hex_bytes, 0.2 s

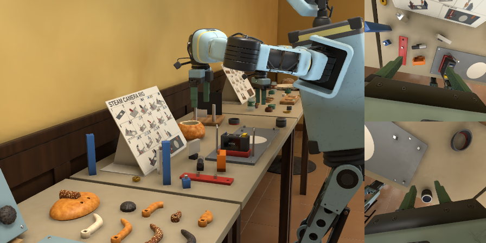R 394 385 2120, 2 100 0, -34 1 94, 46. L 63 274 1529, 0 100 0, 40 0 92, 110. Base. Camera 1376, 0 22 97, 100 2 0

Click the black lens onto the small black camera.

7027DA86588166C940516800800800800800800000800800800
